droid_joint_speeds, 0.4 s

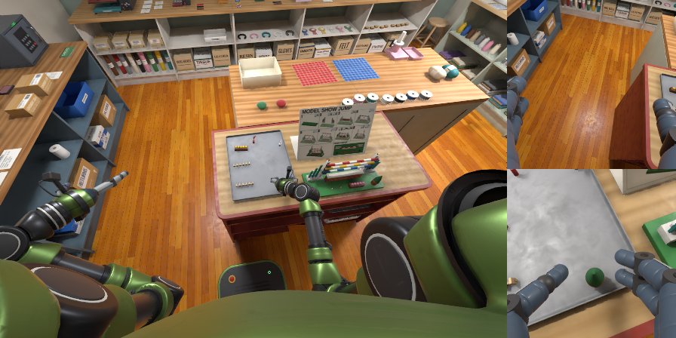R joints 7 -16 105 44 -52 68, 511 -227 118, 62 -19 -76, -29 -96 0, 48, tips 0 -33 145, 12 32 147, -12 32 147. L joints 56 -1 145 75 -112 76, 420 400 458, 81 14 -58, 17 -98 0, 126, tips 0 75 145, 12 -74 147, -12 -74 147. Torso joints 823. Base. Camera 99 -10 954, 51 -8 -86, -16 -99 0

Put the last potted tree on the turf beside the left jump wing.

[0.00, 0.02, -0.12, 0.05, 0.07, -0.08, 0.62, 0.000, 0.000, 0.000, 0.000, 0.000, 0.000, 0.000, 0.000, 0.000, 0.00, 0.00, 0.00, 0.00, 0.00, 0.00, 0.00, 0.000, 0.000, 0.000, 0.000, 0.000, 0.000, 0.000, 0.000, 0.000, 0.000, 0.000, 0.000, 0.000]
